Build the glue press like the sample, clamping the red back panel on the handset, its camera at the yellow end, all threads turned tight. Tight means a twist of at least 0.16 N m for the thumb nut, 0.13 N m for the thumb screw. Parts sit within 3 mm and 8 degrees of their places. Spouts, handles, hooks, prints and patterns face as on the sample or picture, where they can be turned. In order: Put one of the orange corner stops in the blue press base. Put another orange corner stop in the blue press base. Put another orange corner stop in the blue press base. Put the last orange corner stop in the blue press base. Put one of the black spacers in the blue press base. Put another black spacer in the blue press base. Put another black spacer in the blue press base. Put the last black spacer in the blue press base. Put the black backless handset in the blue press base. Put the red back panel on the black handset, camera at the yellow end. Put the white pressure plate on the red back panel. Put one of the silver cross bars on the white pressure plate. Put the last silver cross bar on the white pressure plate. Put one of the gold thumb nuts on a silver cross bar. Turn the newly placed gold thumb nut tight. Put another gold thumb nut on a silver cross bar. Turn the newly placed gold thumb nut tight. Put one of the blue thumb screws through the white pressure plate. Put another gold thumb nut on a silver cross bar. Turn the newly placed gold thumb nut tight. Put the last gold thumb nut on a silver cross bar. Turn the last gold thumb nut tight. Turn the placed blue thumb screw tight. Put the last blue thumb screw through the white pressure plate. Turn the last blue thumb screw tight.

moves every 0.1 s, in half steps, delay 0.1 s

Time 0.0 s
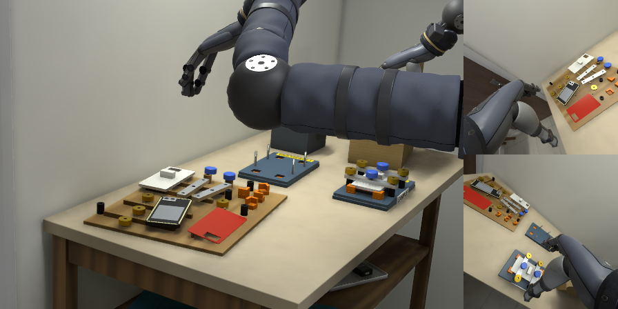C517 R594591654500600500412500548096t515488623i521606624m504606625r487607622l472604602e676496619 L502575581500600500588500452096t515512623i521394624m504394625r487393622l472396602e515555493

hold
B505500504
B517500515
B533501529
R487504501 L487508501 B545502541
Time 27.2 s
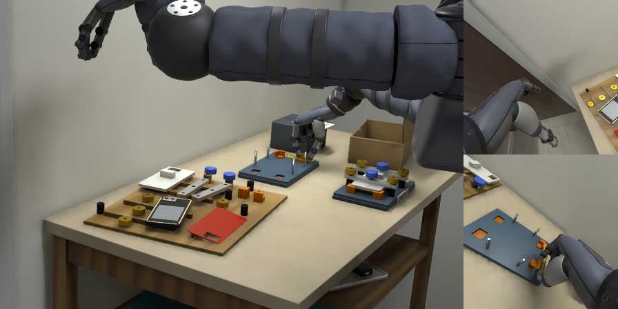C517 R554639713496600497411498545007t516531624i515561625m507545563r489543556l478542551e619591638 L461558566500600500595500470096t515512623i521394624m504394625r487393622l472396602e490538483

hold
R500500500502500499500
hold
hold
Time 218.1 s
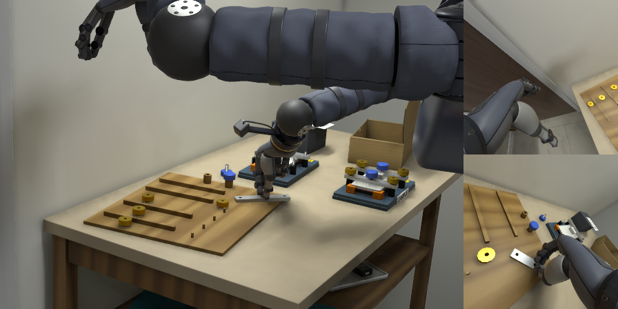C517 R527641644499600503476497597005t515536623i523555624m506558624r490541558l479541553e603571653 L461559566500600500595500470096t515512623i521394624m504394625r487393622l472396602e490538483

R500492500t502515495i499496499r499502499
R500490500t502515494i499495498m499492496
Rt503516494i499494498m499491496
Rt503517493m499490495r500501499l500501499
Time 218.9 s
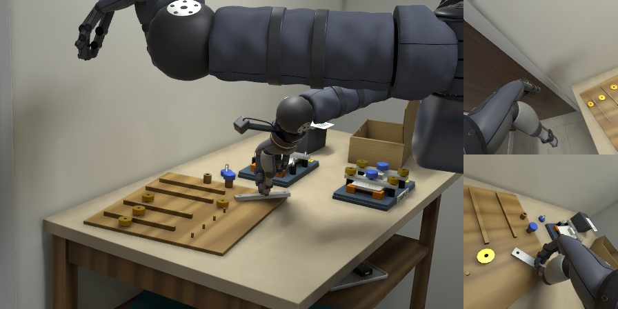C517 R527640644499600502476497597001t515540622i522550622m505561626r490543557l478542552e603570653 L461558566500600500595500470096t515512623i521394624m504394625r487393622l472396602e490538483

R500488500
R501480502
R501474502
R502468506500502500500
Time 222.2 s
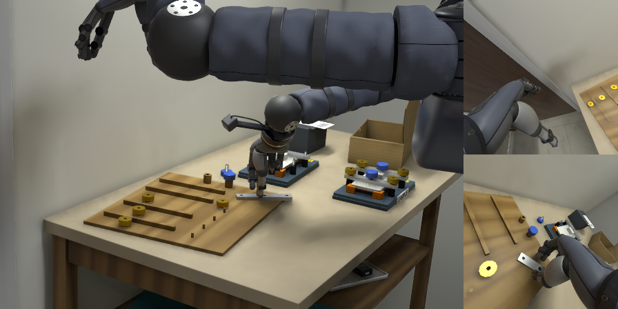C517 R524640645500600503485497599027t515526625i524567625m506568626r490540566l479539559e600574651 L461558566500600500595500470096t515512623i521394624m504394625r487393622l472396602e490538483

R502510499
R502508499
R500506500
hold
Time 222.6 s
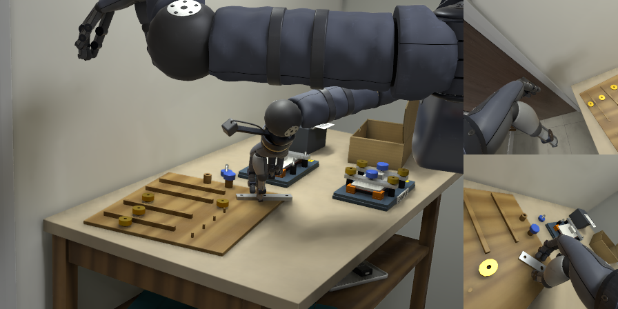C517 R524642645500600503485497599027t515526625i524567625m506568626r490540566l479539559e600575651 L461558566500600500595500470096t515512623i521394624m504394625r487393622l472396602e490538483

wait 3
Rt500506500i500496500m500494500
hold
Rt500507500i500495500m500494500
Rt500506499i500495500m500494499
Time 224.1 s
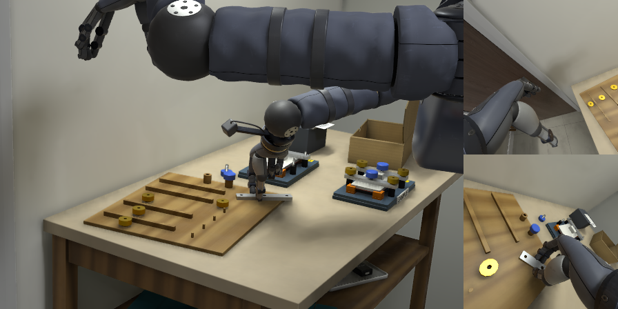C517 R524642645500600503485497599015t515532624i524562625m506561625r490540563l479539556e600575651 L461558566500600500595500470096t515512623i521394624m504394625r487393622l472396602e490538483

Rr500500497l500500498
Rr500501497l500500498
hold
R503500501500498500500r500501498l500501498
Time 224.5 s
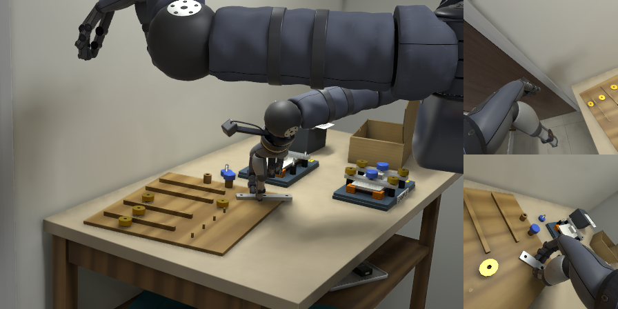C517 R524642645500600503485497599015t515532624i524562625m506561625r490540559l479540553e600575651 L461558566500600500595500470096t515512623i521394624m504394625r487393622l472396602e490538483

R506500501
R509500503500494500500
R514500507500490500500r500501498l500501499
R521500510500488500500
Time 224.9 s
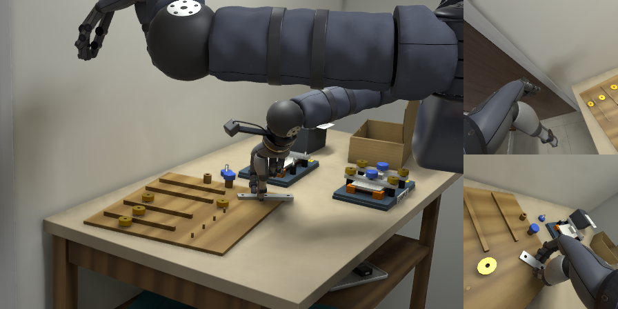C517 R525642645500600503481497598015t515532624i524562625m506561625r490541558l479541552e602573652 L460559566500600500595500470096t515512623i521394624m504394625r487393622l472396602e490538483

R525500512500484500500
R527500516500482500500i499493498r499502499
R527500516500484500500
R526500514500484500500
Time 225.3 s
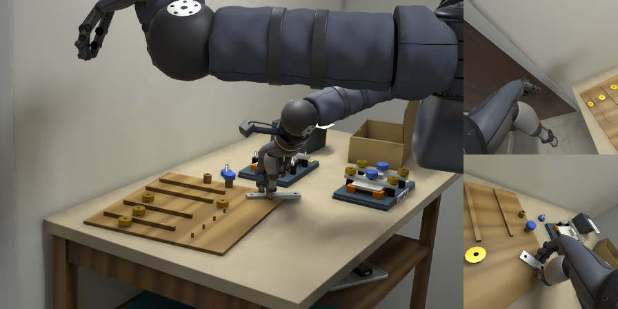C517 R530642648499600503470497595014t515532624i524562625m506561625r490543556l478541551e609567655 L461558566500600500595500470096t515512623i521394624m504394625r487393622l472396602e490538483

R525502512500486500500t500512497i499494498m500494498
R521504510500490500500t499506498i499497499m500497499r500500501
R514508507499494498500t500504499r500499502l501499502
R508508505499496498500t500505498m500497499
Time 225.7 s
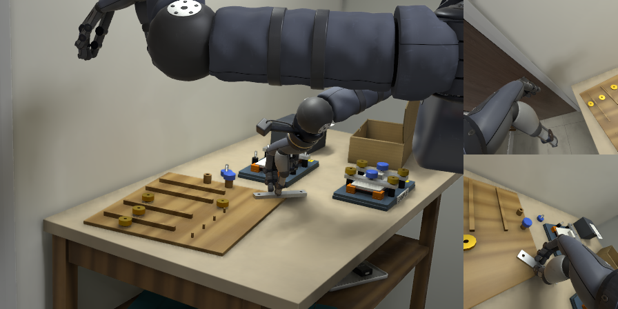C517 R535641650498600503461497592006t516537623i523558624m506559624r490543556l478541551e614562656 L461558566500600500595500470096t515512623i521394624m504394625r487393622l472396602e490538483

Rt499506498
Rt499507498i500499500m500496499l500501500
Rt499508497r500501499l500501499
hold
R504508502
hold
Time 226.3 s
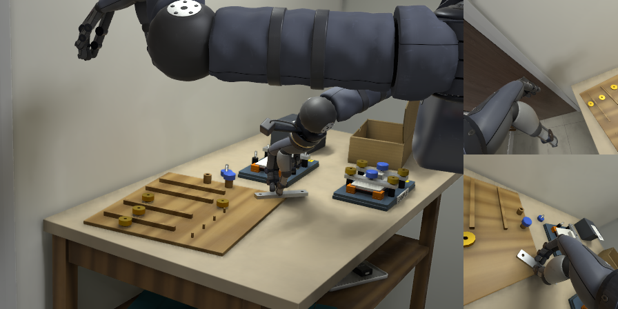C517 R535641651498600503460497591006t517537623i523558624m506559625r490543557l478541552e614562656 L461558566500600500595500470096t515512623i521394624m504394625r487393622l472396602e490538483

R505506504
R507506503
R508504505
R510504505
R509504506
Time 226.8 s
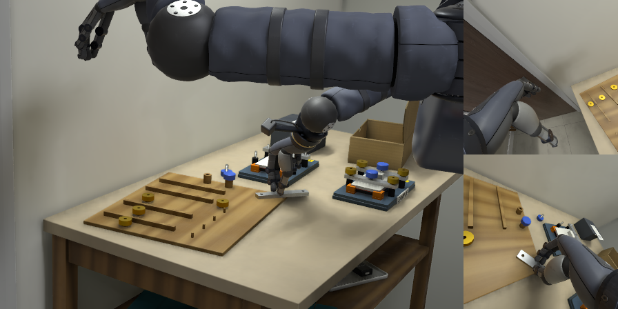C517 R536641651499600503460497591006t517537623i523557624m506559625r490543557l478541552e615561657 L461558566500600500595500470096t515512623i521394624m504394625r487393622l472396602e490538483

hold
R503504501
hold
hold
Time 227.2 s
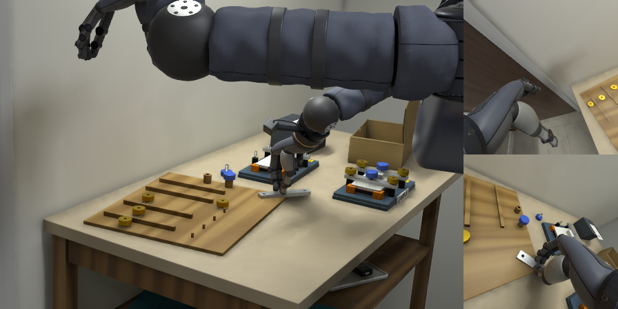C517 R537641652499600503460497591006t516537623i523557624m506559625r490543557l478541552e616560657 L461558566500600500595500470096t515512623i521394624m504394625r487393622l472396602e490538483

R500500500500500500500
hold
hold
hold
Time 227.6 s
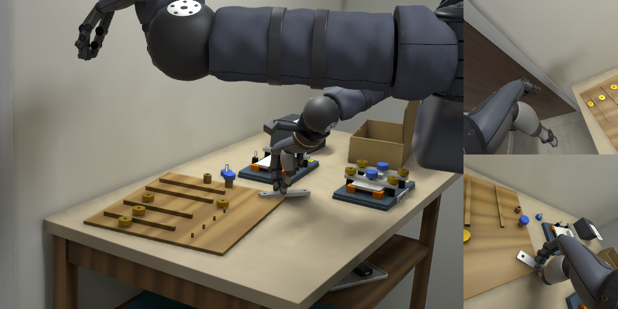C517 R537641652499600503460497591006t516537623i523557624m506559625r490543557l478541552e616560657 L461558566500600500595500470096t515512623i521394624m504394625r487393622l472396602e490538483

R500500500
hold
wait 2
Rr500500499l500500499
Rt500502499i500502500m500499498r500499501l501499501
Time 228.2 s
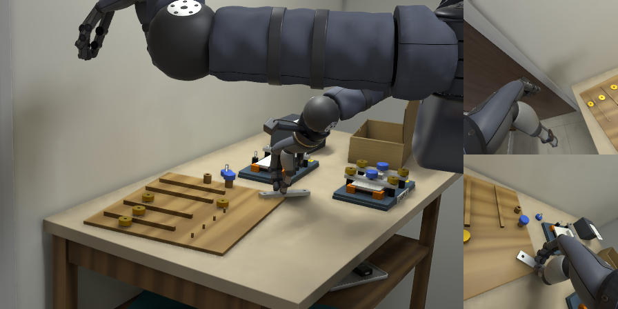C517 R537641652499600503460497591006t516538623i523557624m506559625r490543557l478542552e616560657 L461558566500600500595500470096t515512623i521394624m504394625r487393622l472396602e490538483

Rt500494501i501507501m500505500r500497504l501498503
Rt499488502i501510501m500508500r500498505l500499505
Rl500499504
Rt500492501r500500502
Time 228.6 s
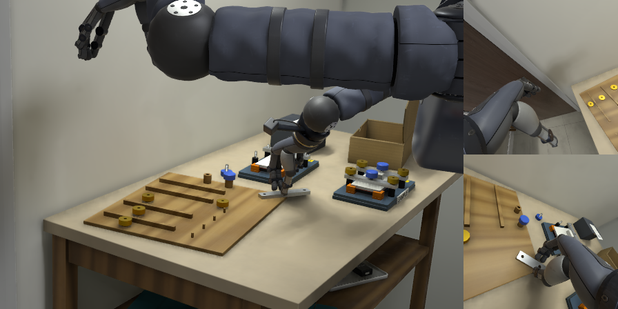C517 R537641652499600503460497591023t515528624i524566625m507566625r490540561l478540556e616560657 L461558566500600500595500470096t515512623i521394624m504394625r487393622l472396602e490538483

Rt500497500r500500502l500500502
Rr500500502
Rr500500502l501500502
Rr500500502
Rr500500502
R506502501l500500501
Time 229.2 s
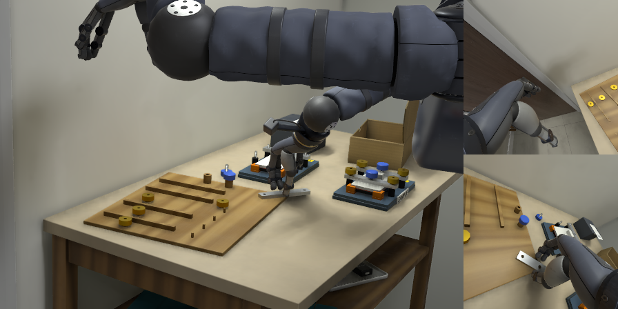C517 R537641652499600503460497591027t515526624i524567625m507568625r490540565l479539559e616560657 L461558566500600500595500470096t515512623i521394624m504394625r487393622l472396602e490538483

R509504503500502500500
R515504505500504500500
R516502506
R512500504
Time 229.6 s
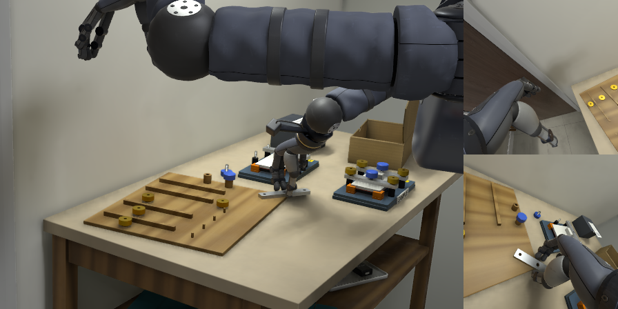C517 R539642653499600503461497592027t515526624i524567625m507568625r490540566l478539560e617559657 L461558566500600500595500470096t515512623i521394624m504394625r487393622l472396602e490538483

R508500502
R504500502500502500500
hold
hold
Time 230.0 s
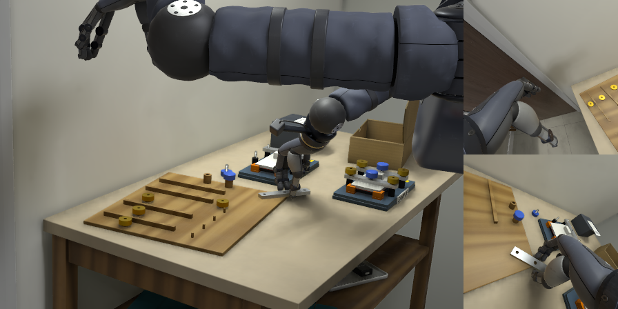C517 R540642653499600503462497592027t515526624i524567625m507568625r490540566l478539560e618558657 L461558566500600500595500470096t515512623i521394624m504394625r487393622l472396602e490538483

hold
R501502502499496498500
R502506503497492499500
R502508503497494499500
R503508501499496498500
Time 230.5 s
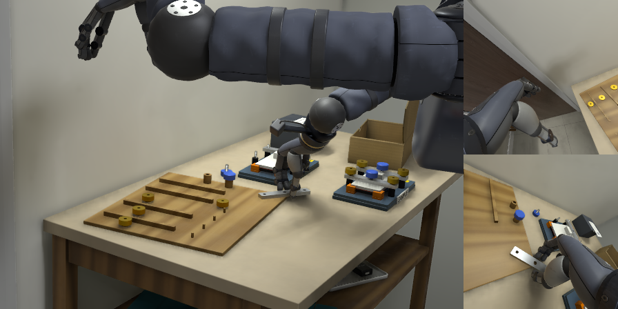C517 R541642654499600501459498591027t515526624i524567625m507568625r490540566l478539560e618557657 L461558566500600500595500470096t515512623i521394624m504394625r487393622l472396602e490538483

hold
hold
hold
Rt500505500i500496500m500495500
hold
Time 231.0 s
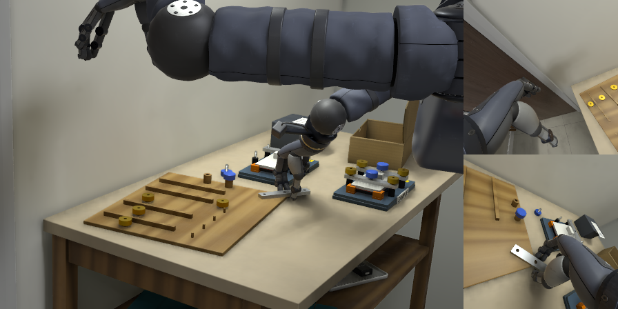C517 R541643654500600501458499591025t515526624i524567625m507567625r490540566l478539560e618557657 L461558566500600500595500470096t515512623i521394624m504394625r487393622l472396602e490538483

Ri500496500m500495500
Rt500504500i500496500m500495500
Rt500499500i500496500m500499500
Rt500501500i500499500m500499500
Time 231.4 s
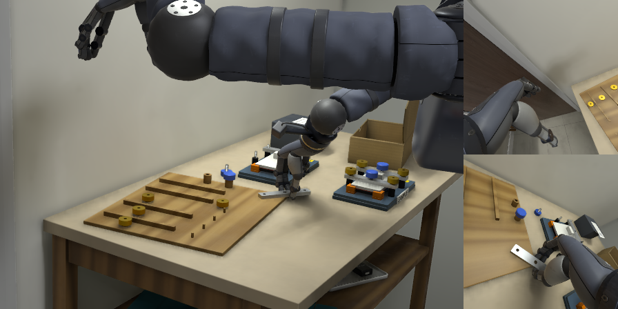C517 R541643654500600501458499591018t515529625i524562626m507562626r490540566l478539560e618557657 L461558566500600500595500470096t515512623i521394624m504394625r487393622l472396602e490538483

R500500500t501510497i499497499m499496498r500500499l501500499
Rt502520493i498493497m499491496r500500497l501500497
Rt503526490i498489496m499488494
Rt502524491r500500497l501500497
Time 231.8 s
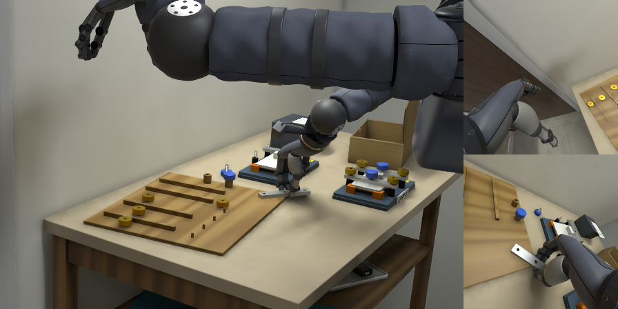C517 R541643654500600501458499591015t516532624i523562625m506562625r490540563l479539557e618557657 L461558566500600500595500470096t515512623i521394624m504394625r487393622l472396602e490538483

Ri498487496m500488495r500500497l501500498
Rl500500498
Rr500500497l500500498
hold
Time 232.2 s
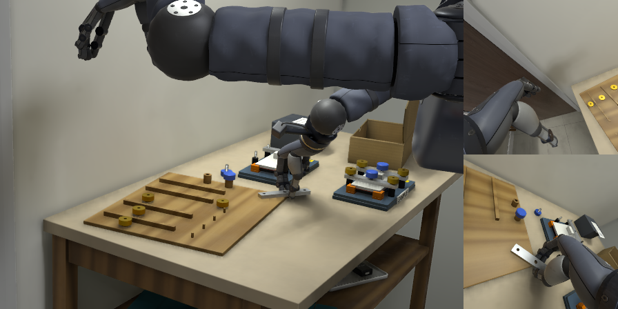C517 R541643654500600501458499591014t515532624i523561625m507561625r490540560l479539554e618557657 L461558566500600500595500470096t515512623i521394624m504394625r487393622l472396602e490538483

Ri499488496r500501497l500501498
R500498500
R500496500
R500492500i498489496r500501498l500501498
R500488500
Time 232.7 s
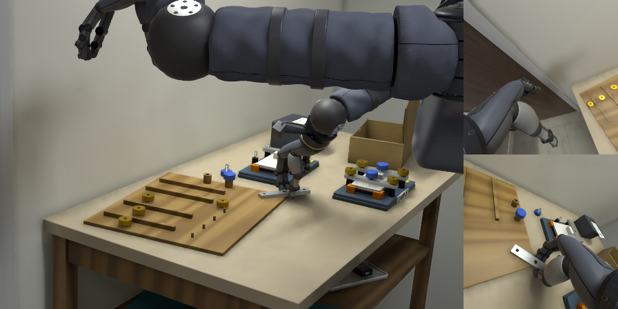C517 R541643654500600501458499591014t515532624i524561625m507561625r490541558l479541553e618557657 L461558566500600500595500470096t515512623i521394624m504394625r487393622l472396602e490538483

R500488500
R500490500r499502499
R500492500
hold
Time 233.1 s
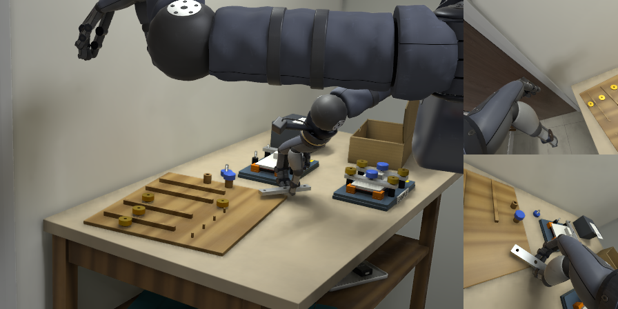C517 R541641654500600501458499591014t515532624i524561625m507561625r490543556l478541551e619556657 L461558566500600500595500470096t515512623i521394624m504394625r487393622l472396602e490538483

hold
hold
R500492500
R500484500
R498476501500502500500
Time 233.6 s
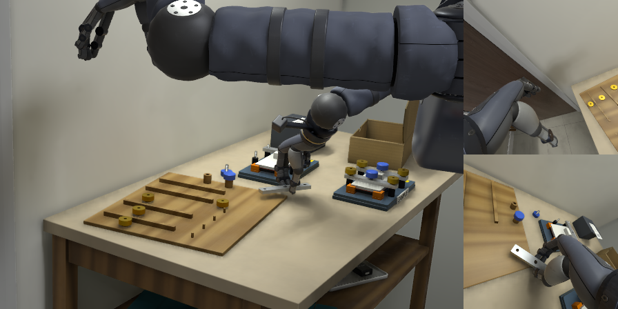C517 R541639654500600501458499591014t515532624i524561625m507561625r490543556l478541551e619555658 L461559566500600500595500470096t515512623i521394624m504394625r487393622l472396602e490538483

R499470503500504500500
R499468510500508500500
R499470517500512500500
R498472525500518500500
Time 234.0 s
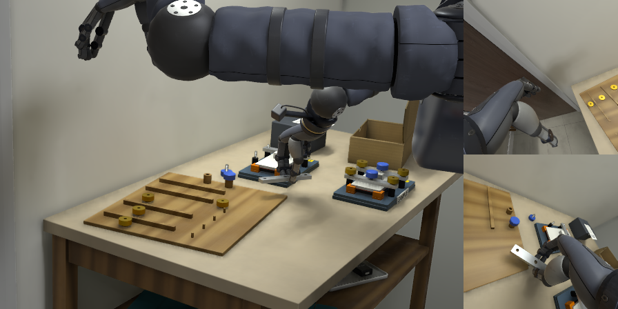C517 R541633655500600501462499592014t515532624i524561625m507561625r490543556l478541551e620552658 L461558566500600500595500470096t515512623i521394624m504394625r487393622l472396602e490538483

R496476534500524500500
R494482542500530500500
R495488547503534501500
R494494549503536501500
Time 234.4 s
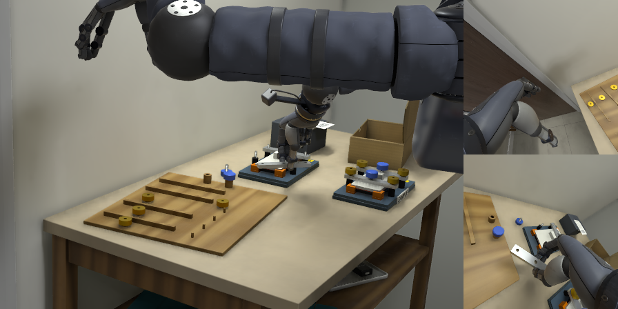C517 R540628663500600501481499598014t515532624i524561625m507561625r490543556l478541551e618553658 L461558566500600500595500470096t515512623i521394624m504394625r487393622l472396602e490538483

R493498552502536499500
R495500551500534500500
R494498549501534502500
R494498549503536501500
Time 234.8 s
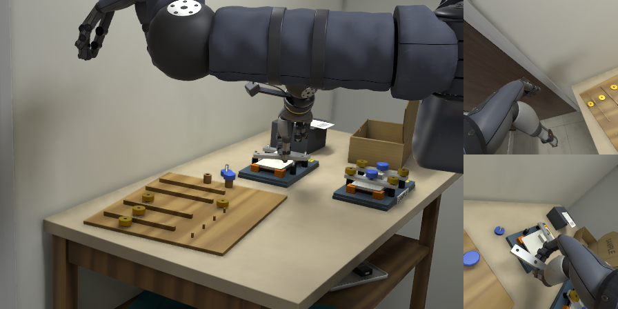C517 R539628675500600502507498600014t515532624i524561625m507561625r490543556l478541551e613557658 L461559566500600500595500470096t515512623i521394624m504394625r487393622l472396602e490538483

R493500548502536499500
R495502544502532499500
R496502541502528499500
R497504533501524502500e475508498
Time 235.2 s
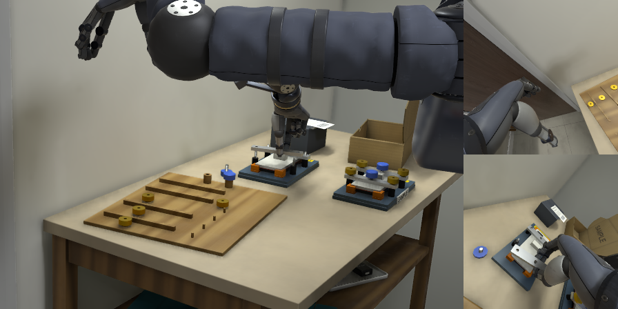C517 R537628685501600503532497595014t515532624i524561625m507561625r490543556l478541551e607562657 L460559566500600500595500470096t515512623i521394624m504394625r487393622l472396602e490538483

R498506525501518502500
R498508516500512500500
R498508508500506500500
R499504506502504499500
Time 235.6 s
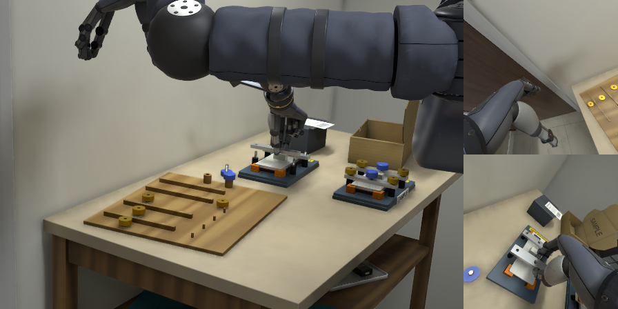C517 R537630690501600502544497590014t515532624i524561625m507561625r490543556l478541551e603564656 L461558566500600500595500470096t515512623i521394624m504394625r487393622l472396602e490538483

R499502503
hold
R502500499501500502500
hold
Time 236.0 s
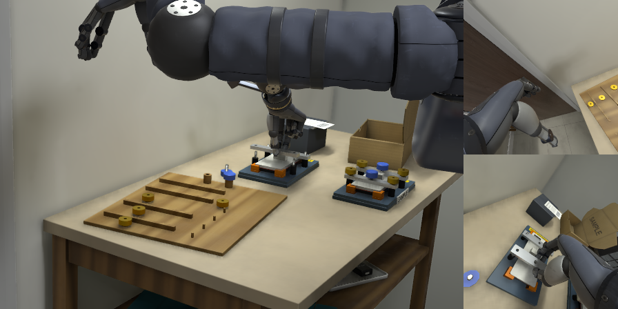C517 R536631690501600503545496589014t515532624i524561625m507561625r490543556l478541551e603564656 L461559566500600500595500470096t515512623i521394624m504394625r487393622l472396602e490538483

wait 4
R500500500
hold
R500502500
R500504500
R500504500
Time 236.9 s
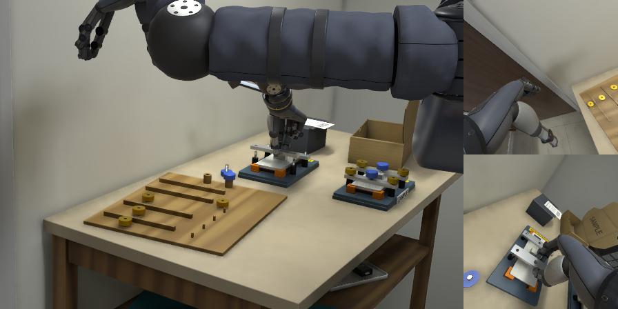C517 R537631690501600504545496589014t515532624i524561625m507561625r490543556l478541551e603564656 L461558566500600500595500470096t515512623i521394624m504394625r487393622l472396602e490538483

R500504500
R500504500
R500504500
R500504500
